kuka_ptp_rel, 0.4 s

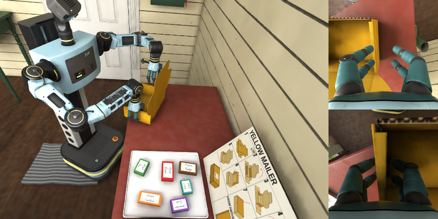R joints 66 14 -71 92 66 -102 -25, 444 -1 799, 1 -2 -100, -10 99 -2, 3, tips 18 -10 129, 19 9 129, -19 9 129, -19 -10 129. L joints 67 66 -56 118 89 -104 -35, 416 270 892, 1 -5 -100, -10 99 -5, 39, tips 18 28 131, 19 -28 131, -19 -28 131, -19 28 131. Torso joints 582. Base. Camera 859 -624 1594, -26 67 -69, 90 43 8

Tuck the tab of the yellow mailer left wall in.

R: PTP_REL {A1 0.13, A2 -0.38, A3 -0.13, A4 -0.32, A5 -0.06, A6 -0.18, A7 0.09}
R: GRIP(0.0)
L: PTP_REL {A1 -0.10, A2 0.20, A3 0.03, A4 -0.06, A5 0.04, A6 0.14, A7 -0.24}
L: GRIP(39.6)
SET_base({forward 41.3, left -83.2, turn_left 6.52})
